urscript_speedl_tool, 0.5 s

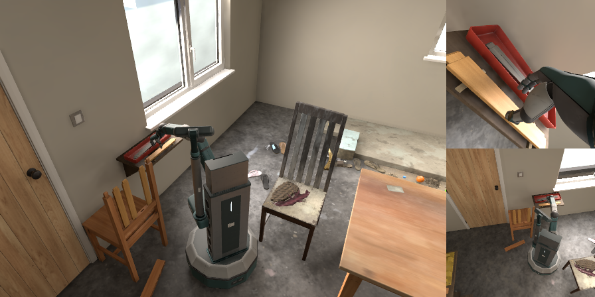R -528 1261 1798, 9 98 15, -88 1 47, 56, tips 16 11 124, 21 82 125, 4 82 126. Base. Camera 2070, 0 58 81, 100 1 0

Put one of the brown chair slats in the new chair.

speedl(in_tool([0.027, -0.015, 0.045, 0.00, 0.02, 0.02]), a=5)
rq_move(105)
set_thumb([0.000, 0.000, 0.000])
set_index([0.000, 0.000, 0.000])
set_middle([0.000, 0.000, 0.000])
set_base([0.000, 0.000, 0.000])
